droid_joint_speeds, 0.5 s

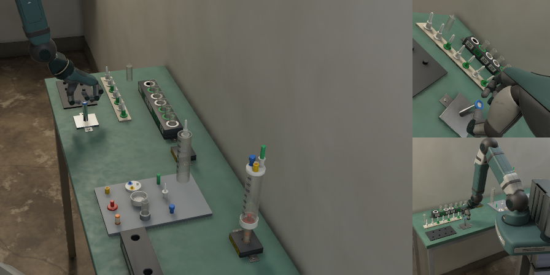R joints 63 43 128 -27 0, 285 -405 67, 0 1 -100, 46 -89 -1, 15, tips 17 25 107, 17 68 107, 6 43 74. Torso joints 771. Base. Camera -1209 -820 980, 83 2 -56, 6 -100 6

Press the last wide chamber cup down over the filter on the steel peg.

[-0.14, -0.02, -0.21, 0.23, 0.00, 0.82, 0.000, -0.002, 0.000, 0.000, 0.004, 0.000, 0.000, 0.000, 0.000, 0.000, 0.000, 0.000, 0.000]
